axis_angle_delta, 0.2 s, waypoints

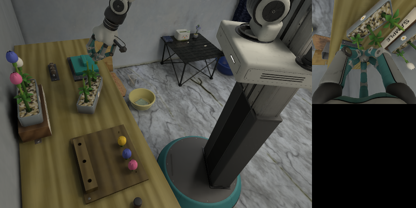R 668 -47 210, 40 -3 -92, 92 -2 40, 22, tips 0 -18 146, 16 -6 146, 12 16 146, -12 15 146, -18 -6 146. Camera 480 760 718, -9 -72 -69, -99 1 12

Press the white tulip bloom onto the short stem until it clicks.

position: 2.2 -2.2 -0.2; rotation: -0.01 0.04 -1.00 1.9; gripper: 0.7; thumb: 0.0 1.5 -0.8; index: -2.1 0.7 -1.3; middle: -1.4 -1.9 -1.4; ring: 1.3 -1.7 -1.2; little: 1.9 0.7 -1.1
